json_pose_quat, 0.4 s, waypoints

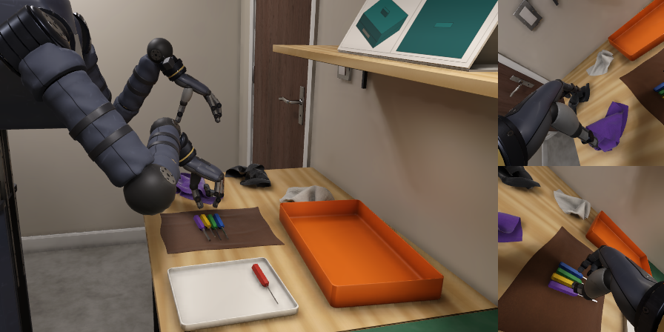R 412 10 64, 0 0 -100, 100 2 0, 12, tips 15 28 124, 16 66 126, 7 43 74, -10 40 66, -21 39 60. L 413 252 239, 0 0 -100, -100 0 0, 96, tips 15 12 123, 21 -106 124, 4 -106 125, -13 -107 122, -28 -104 102. Base. Camera 265 -1173 520, 20 94 -28, 98 -20 2
{"right": {"position": [0.412, 0.010, 0.064], "rotation": [0.001, 0.700, 0.714, 0.000], "gripper": 0.012, "thumb": [0.015, 0.028, 0.124], "index": [0.016, 0.066, 0.126], "middle": [0.007, 0.043, 0.074], "ring": [-0.010, 0.040, 0.066], "little": [-0.021, 0.039, 0.060]}, "left": {"position": [0.413, 0.252, 0.239], "rotation": [0.000, 0.707, -0.707, 0.000], "gripper": 0.096, "thumb": [0.015, 0.012, 0.123], "index": [0.021, -0.106, 0.124], "middle": [0.004, -0.106, 0.125], "ring": [-0.013, -0.107, 0.122], "little": [-0.028, -0.104, 0.102]}, "base": [0.000, 0.000, 0.000]}

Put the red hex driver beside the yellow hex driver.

{"right": {"position": [0.446, -0.131, 0.075], "rotation": [0.001, 0.691, 0.723, 0.000], "index": [0.015, 0.065, 0.126], "middle": [0.007, 0.043, 0.073], "little": [-0.021, 0.039, 0.059]}}
